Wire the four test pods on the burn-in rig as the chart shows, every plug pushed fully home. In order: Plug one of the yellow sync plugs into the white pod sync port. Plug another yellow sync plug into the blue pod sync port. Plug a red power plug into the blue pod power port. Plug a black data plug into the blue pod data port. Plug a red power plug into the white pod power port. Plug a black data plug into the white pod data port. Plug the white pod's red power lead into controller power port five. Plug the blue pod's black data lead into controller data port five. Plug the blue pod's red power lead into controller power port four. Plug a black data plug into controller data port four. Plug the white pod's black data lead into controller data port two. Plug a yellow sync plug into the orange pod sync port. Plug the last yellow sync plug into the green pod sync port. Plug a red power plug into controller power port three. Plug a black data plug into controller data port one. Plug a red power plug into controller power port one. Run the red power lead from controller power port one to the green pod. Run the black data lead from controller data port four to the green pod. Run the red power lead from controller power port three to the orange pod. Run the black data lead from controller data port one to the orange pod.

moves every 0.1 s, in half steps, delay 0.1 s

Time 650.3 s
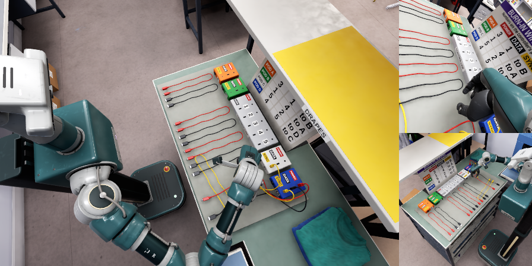C567 R529693297493600498535505594012t515528624i515566625m507544574r490540566l478539559e485660206

R426518531509462538500
R425522530507462537500
R426530531504462537500
R428536530503464535500
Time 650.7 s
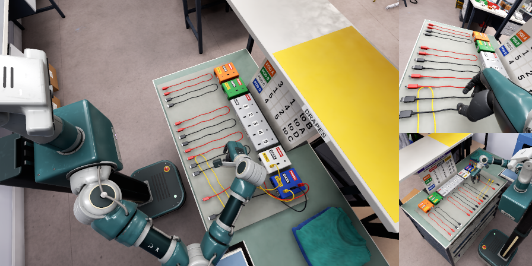C567 R513697303467595499507504600012t515528624i515566625m507544574r490540566l478539559e487665212

R432544530500466534500
R434548529497466531500
R440548528496468530500
R447542524496474525500
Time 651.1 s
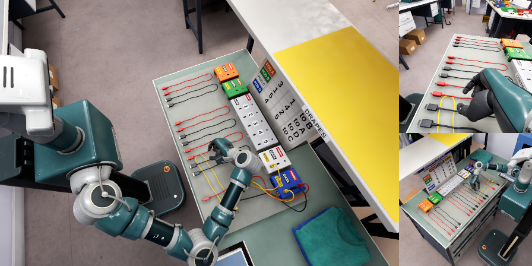C567 R498705309447584488481501598012t515528624i515566625m507544574r490540566l478539559e488673223

R459532518496480518500
R473520513497486511500
R485510506498494505500
hold
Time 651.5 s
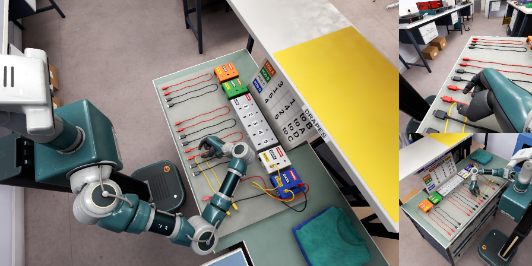C567 R489712312438575477466500594012t515528624i515566625m507544574r490540566l478539559e488678232

hold
hold
R491504500
R483510498
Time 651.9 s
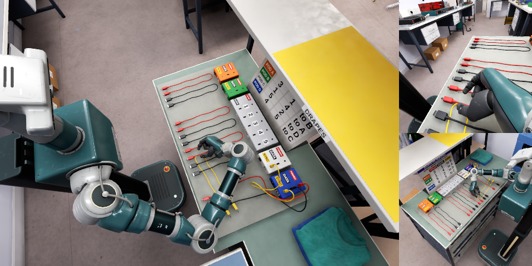C567 R488712312437575477465500594012t515528624i515566625m507544574r490540566l478539559e488679232

R468518492
R462524489
R459526488
R466526491
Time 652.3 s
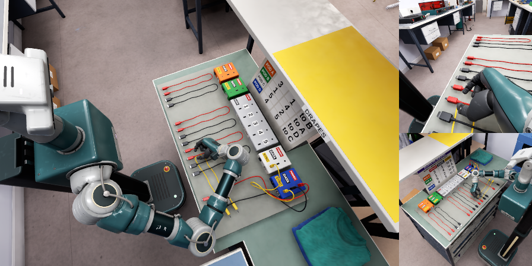C567 R483716311438575477465500594012t515528624i515566625m507544574r490540566l478539559e486680229

R474524494
R485520497
R490516499
R496510500
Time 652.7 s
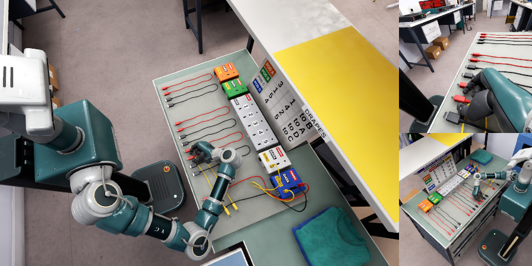C567 R478721309438575477465500594012t515528624i515566625m507544574r490540566l478539559e483683226

R496506500i500499500
Rt500506499i501493499m500500499r500500499l501500499
Rt501512497i502488496m500500497r500500497l501500497
Rt501516496i502484495
R496504500m500500497r500500497l501500497
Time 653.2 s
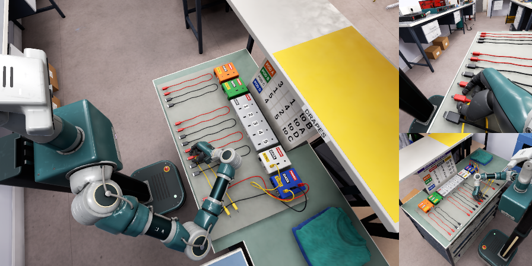C567 R478722309438575477465500594005t517531623i516560624m507544573r490540565l479539558e482683226

Rm500500497r500500497
Rt499511497m500500497r500500497l500500498
Rm500500497r500500497l500500498
Ri502491497m500500497r500500497l500500498
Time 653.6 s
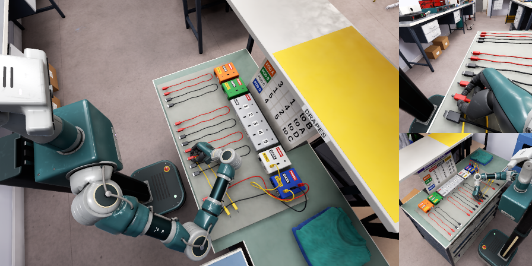C567 R478722309438575477465500594002t517534623i516557623m507544568r491540561l479539555e482683226

R495498503m500500497l500501498
R495492503t499512496m500500497r499501498l500501498
R498480501501502497500e506486490
R508464498501508493500t500506498i500494498m500501498r500501498l500501499
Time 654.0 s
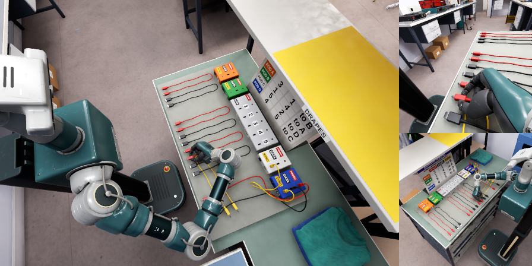C567 R478721309438575477465500594001t516535623i517558624m507544565r490540558l479540552e482683226

R519450497503516485500t500502500i499497500r500501499
R528440496505524477500r500502499l500501500
R538434498506530469500t501503499m500500501
R545436498504534466500t501505499i501495499r500501500
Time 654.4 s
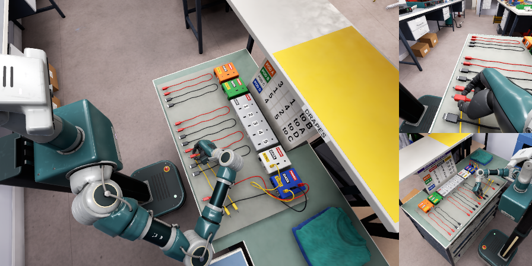C567 R483711309445583486478501597003t516534624i516559625m507545563r490542557l478541551e483677220

R554440498503536464500
R563448498500536463500
R572456497496536463500t500505499i500494498
R578464501492536464500
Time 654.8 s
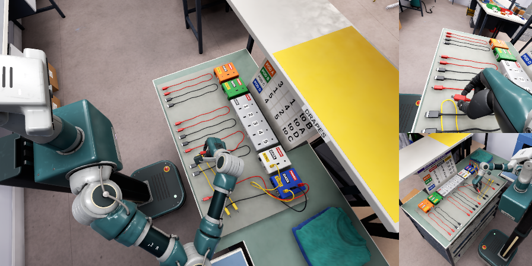C567 R496700309467594499504503600003t516534624i516558625m507545564r490543557l478542552e484669211

R582466501491536462500t500506499i501493498
R585468501491536462500
R584470500491536462500t501508498i501492498m500500499
R587472500489536463500t501510497i501491497
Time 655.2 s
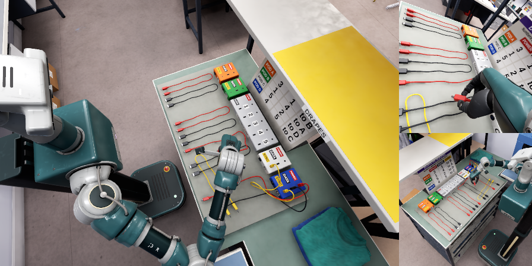C567 R515693309492600497530505595002t516534624i516558625m507545564r490543557l478542552e487664211

R591478503485536465500t501511496i502489496
R596486505482536467500t501513496i502488495r500501499l500500499
R600494504478536469500t501514495i502486494
R605500504475536470500i502487495
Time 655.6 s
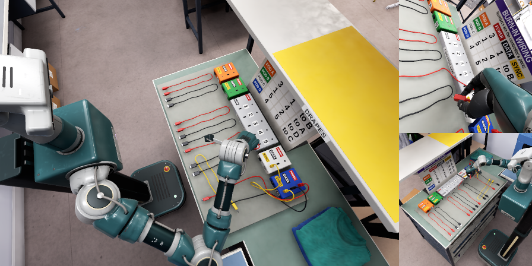C567 R536689308514598486554504584002t516534624i516557625m507545563r490543556l478542551e492662218

R608504505471536472500
R610506506470536473500t502514495
R609508504470536473500e532482583
R607510503471536472500
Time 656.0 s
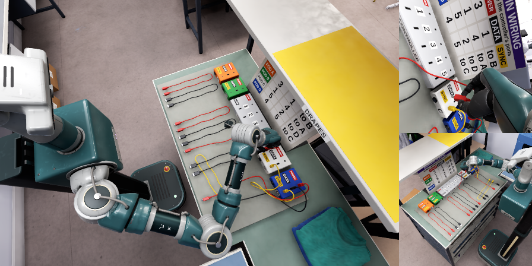C567 R559690308525589462575507566001t516535624i516557625m507545563r490543556l478542551e499661233

R598516501472534474500
R582528496474532478500
R560540488476528481500
R536550483479522486500
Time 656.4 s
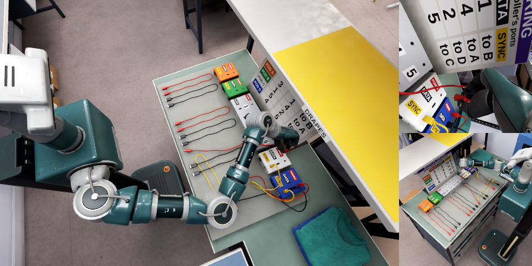C567 R579693307527575440589504545001t516535624i516557625m507545563r490543556l478542551e503658251

R519552481484516491500t500514495
R508546482488510495500
R502534487494506497500t500510497i501491497m500500499
R499522494t500506499i501495499
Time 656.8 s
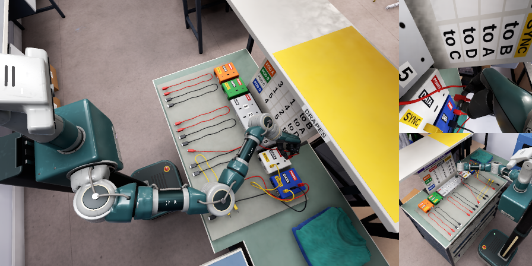C567 R583702303524567430594503535001t515535624i516557625m507545563r490543556l478542551e502660259

R497510499m499500500r499499500l501500501
R498502501i501494498m500500501r499499501
Rt501507498i501493498
hold
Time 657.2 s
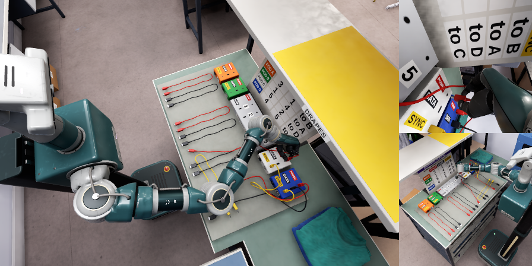C567 R583705302524566429594502534002t515534624i516558625m507545563r490543557l478542551e501662259

hold
R494504501500500491500
R492508502502500483500
R492514502502500483500
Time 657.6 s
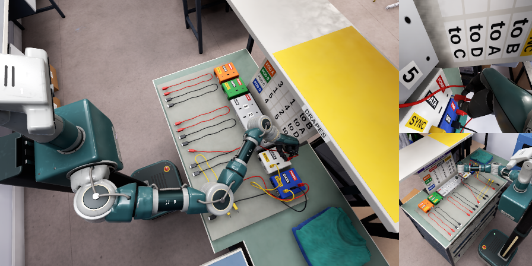C567 R583705302527565429594499535002t515535624i516558625m507545563r489542557l478542552e501662259

R496512500500500488500
R496510502
R496506502
hold
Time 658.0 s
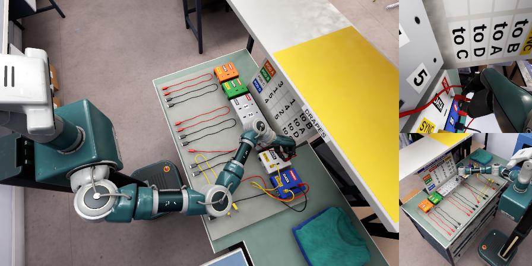C567 R583708302532564430593492535002t515535624i516558625m507545563r489542557l478542552e500665258

hold
hold
R497504499t501511497i502489496m499500501
R495508498t502516495i503483494
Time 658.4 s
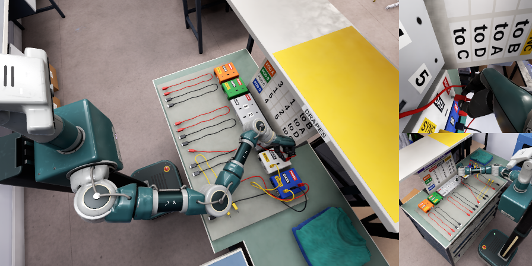C567 R583708302532564430593492535002t515535624i516558625m507545563r489542557l478542552e500665258

R495512498t502520493i503480492
R494514497t503523491i504477490m500500499r500501499
R495516496t504525489i505474488
R495516496t505527488i506471486l500500499
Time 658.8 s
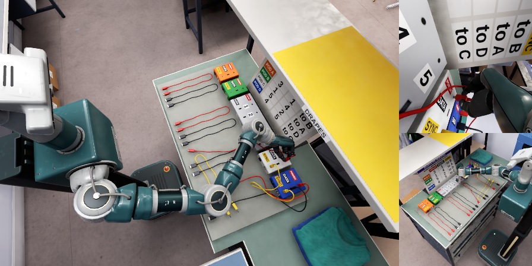C567 R582709302532564430593491535000t513537624i516559625m506545564r490543557l478542552e500666258

Rt505528487i506470485
R495512496
Rt506528487i506469485
hold
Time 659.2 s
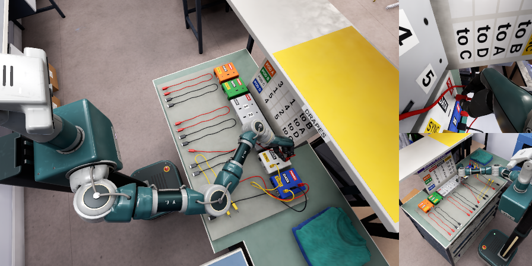C567 R582709302532564430593491535000t513538623i516559625m506545563r490543556l478541551e500666258

R494512494t506529486i506468483
R494514494t506530486i507467483
R494516494t506530485i507466482
R494516494
R493518492
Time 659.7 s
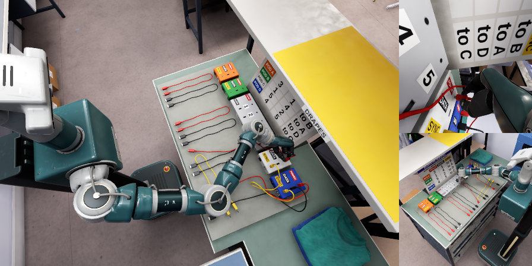C567 R582710302533564430593491535000t512538623i516559626m506545563r490543556l478541551e500666258

R493520492e500500496
R492520490
hold
hold
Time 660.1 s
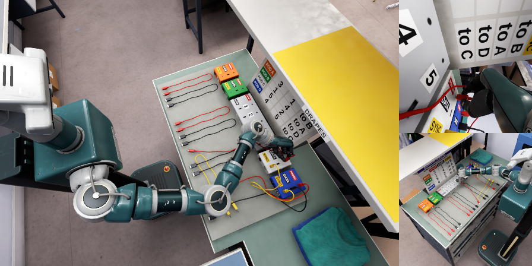C567 R582710302533564430593490535000t511539623i516560626m506545563r490543556l478541551e500666257

hold
R495518491
R495520491
R492522490
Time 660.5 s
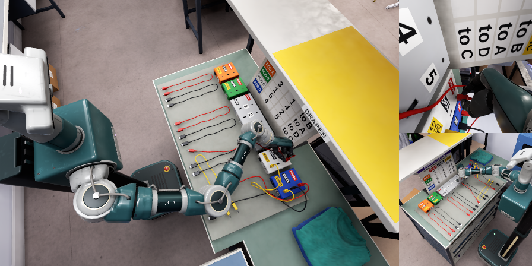C567 R582710302533564430593490535000t511539623i516560626m506545563r490543556l478541551e500666257

R492522490
R494522489
R494522489
hold
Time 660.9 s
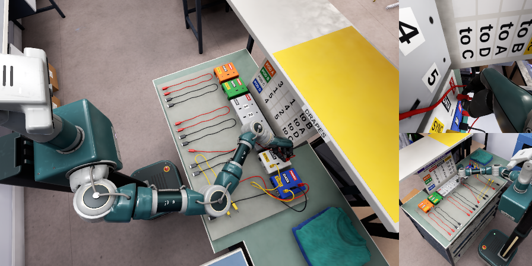C567 R582711302533564430593491535000t510540622i515560626m506545563r490543556l478541551e500666257

R492516490
hold
hold
R496506497t508528487i507465482
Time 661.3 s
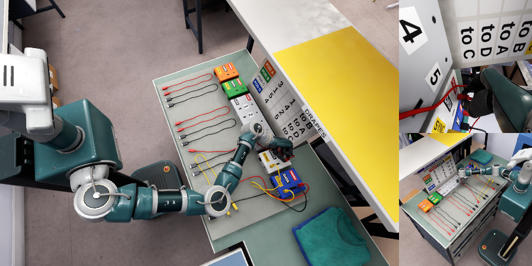C567 R582712302533564430593490535000t510540622i515560626m506545563r490543556l478541551e500666257

R498498501t507521492i505472488m500500502r500499502l500499501
R499496503t506504499i502490496m500497504r500499503l501499503
R496498502t504493501i499502499m500499509r500498508l501498507
Rt504492501i499504499m500500508r500498507l501499505
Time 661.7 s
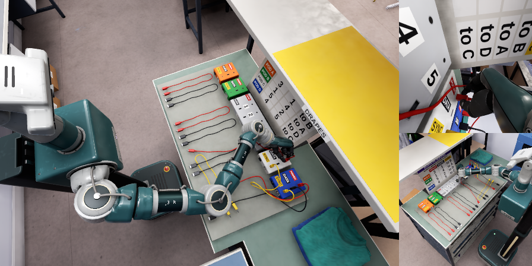C567 R582711302532564430593492535000t512537623i516560626m506543566r490542559l478540553e500666258

Rt503492501i499504500m500501505
Rt500496501m500500502r500500502l500500502
Rt499500500m500500502r500500502
Ri500499500l500500502
Rt500501500
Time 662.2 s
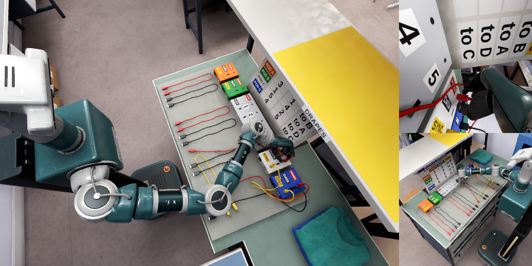C567 R582711302531564430593492535009t515530624i515564625m506543574r490541566l478539559e500666258

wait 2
R496494505t500499500i500501500
R492488511t500497500i500503500
R483476519503496501500
R473468522506492503500
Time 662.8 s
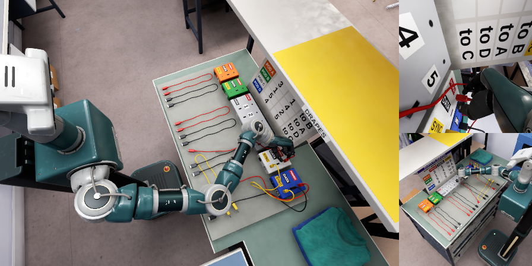C567 R582710303532564430593492535010t515529624i515564625m506543575r490540566l478539559e500665258

R463456516511486508500t500498500i499502500
R451450506517480511500
R438444495524470514500i500501500
R432444487528464519500
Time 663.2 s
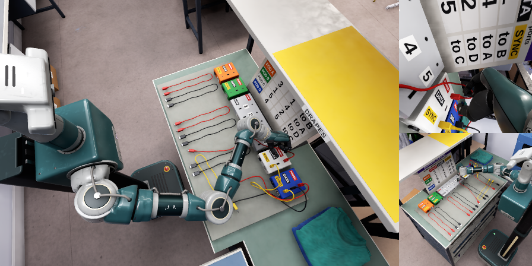C567 R575702307535571438590493543013t515527624i515567625m506544575r490540566l478539559e500664250

R430450484529462523500e484480395
R428460485527462524500e479478402
R429476486524462528500
R431488485523462530500
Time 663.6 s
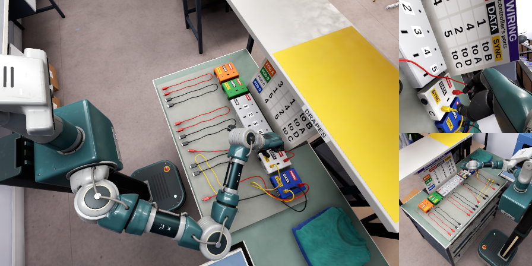C567 R561693305536586463577495564014t515526624i515567625m506544575r490540566l478539559e497661229

R432494485523462533500
R431498485523460533500
R432498487523460533500
R433502486521462534500
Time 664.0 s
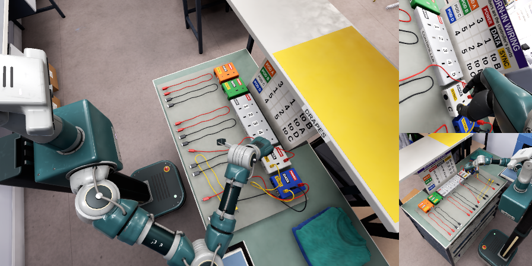C567 R547692302523596486557498582014t515526624i515567625m506544575r490540566l478539559e491658214

R434506488516464534500
R434510488513462536500
R435512490509462538500
R435516490506462540500
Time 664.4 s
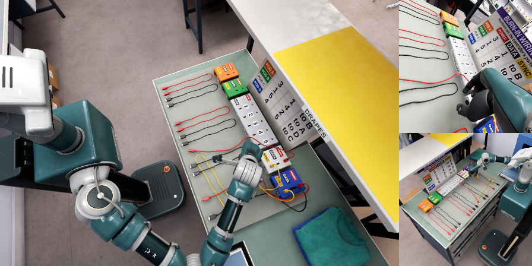C567 R533693300500600501534499594014t515526624i515567625m506544575r490540566l478539559e486656206

R434520493506462540500
R434520493506462540500
R436526492503462539500
R436532492500464538500
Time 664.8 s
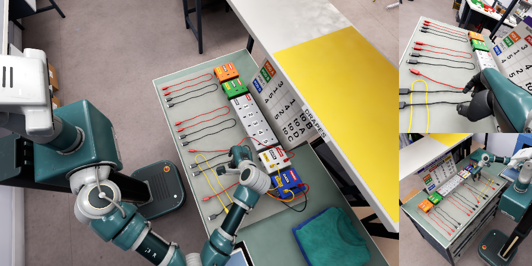C567 R519697298472596502508500600014t515526624i515567625m506544575r490540566l478539559e486659207

R437544493496464539500
R438552495492464536500
R442552498491466534500e512528539
R448548497491472530500
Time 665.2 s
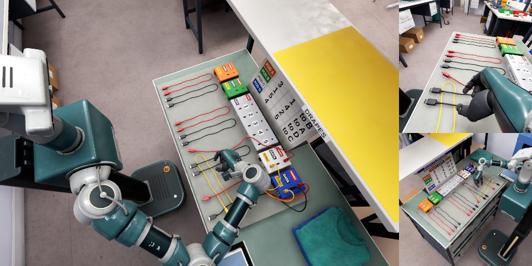C567 R505705296449585490482500598014t515526624i515567625m506544575r490540566l478539559e487665213

R461536496494478522500
R474522498496486514500
R485510501
R493504499498498501500
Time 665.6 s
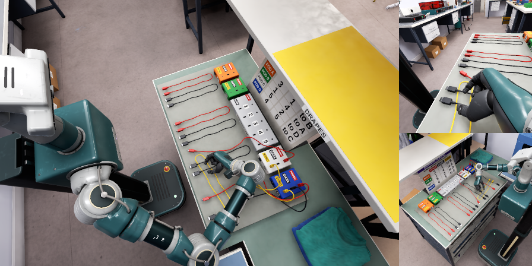C567 R496712294438575478466500594014t515526624i515567625m506544575r490540566l478539559e488670219

hold
hold
R491504500
R482510496
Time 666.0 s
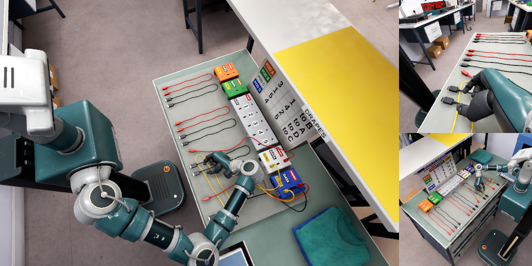C567 R496713294437574477465500594014t515526624i515567625m506544575r490540566l478539559e488670219

R470518491
R462522489
R461526487
R466526489
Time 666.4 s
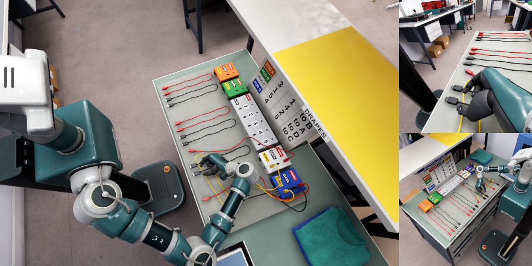C567 R490716293437574477465500594014t515526624i515567625m506544575r490540566l478539559e486671216

R476524493
R485520497
R491514500
R496508500
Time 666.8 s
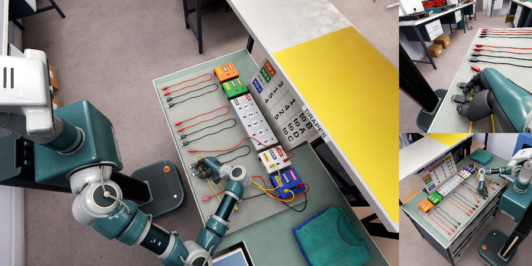C567 R485721291437574477465500594014t515526624i515567625m506544575r490540566l478539559e483673213

R496506500
hold
Rt499503500i499498500
Rt499505500i500496500
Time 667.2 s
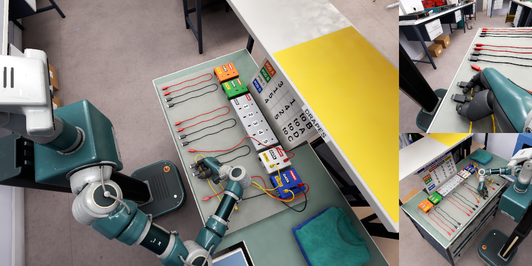C567 R485721291438575477465500594014t516526624i516567625m506544575r490540566l478539559e483673213

Rt499506500i500495500
Rt499507500i500494500
Rt499507500i500494500
Rt499507499i501492499
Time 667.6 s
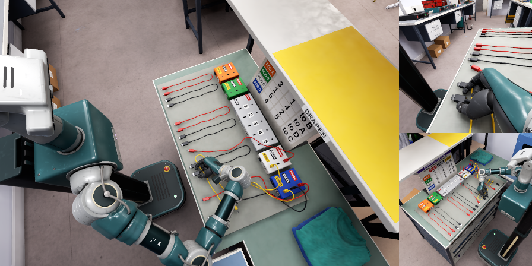C567 R485721291438575477465500594009t516530625i515565626m506543575r490540566l478539559e483673213

Rt499507499i501491499
Rt499502499i501491499
Rt500507498i501491497m500500499r500500499
Rt500512496i502486495m500500497r500500497l501500498
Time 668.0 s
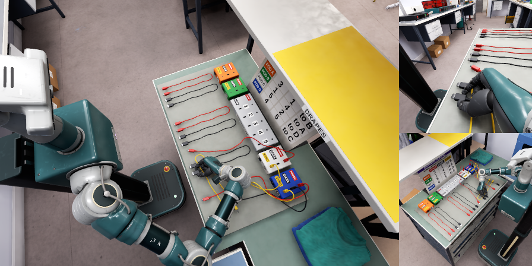C567 R485721291437575477465499594004t516534625i516563627m506543575r490540566l478539559e483673213

Rt501517494i503481493
Rm500500497r500500497l501501497
Rm500500497r500500497
R495504498m500500497r500500497l500500498
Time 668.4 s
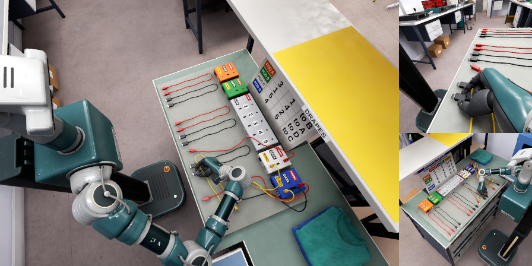C567 R485722291437575477465500594002t516535624i517562626m506544571r490540563l479540557e483673213

Rm500500497r500500497l500500498
hold
R495498498m500500497r500501497l500501498
R495488498
